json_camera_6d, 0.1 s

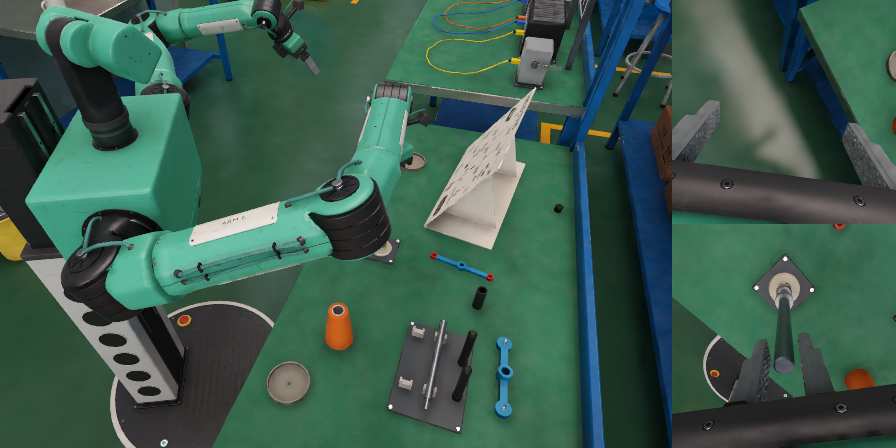R 116 -99 1054, 2 71 71, 62 55 -56, 26. L -96 -492 1378, 43 38 82, 58 58 -57, 110. Base. Camera 921, -2 -70 -71
{"right": {"position": [0.116, -0.099, 1.054], "rotation": [0.786, -0.448, 0.427, 0.618, 0.549, -0.562], "gripper": 0.026}, "left": {"position": [-0.096, -0.492, 1.378], "rotation": [0.691, -0.722, -0.030, 0.581, 0.579, -0.572], "gripper": 0.110}, "base": [0.000, 0.000, 0.000]}

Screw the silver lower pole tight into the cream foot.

{"right": {"position": [0.115, -0.099, 1.054], "rotation": [0.403, -0.651, 0.643, 0.915, 0.272, -0.298], "gripper": 0.026}, "left": {"position": [-0.096, -0.492, 1.378], "rotation": [0.691, -0.722, -0.030, 0.581, 0.580, -0.572], "gripper": 0.110}, "base": [0.000, 0.000, 0.000]}
